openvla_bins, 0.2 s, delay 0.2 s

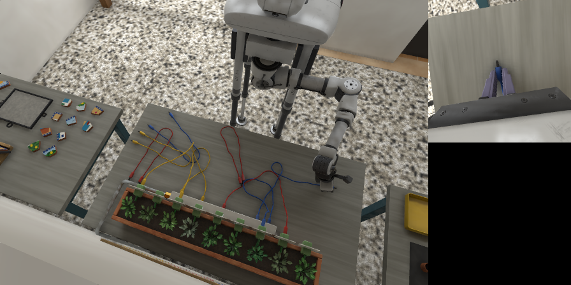R 518 196 1181, 45 49 75, -21 87 -44, 13. Base. Camera 1169, -3 -46 -89

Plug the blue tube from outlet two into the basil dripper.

123 116 95 130 131 137 1 128 128 128
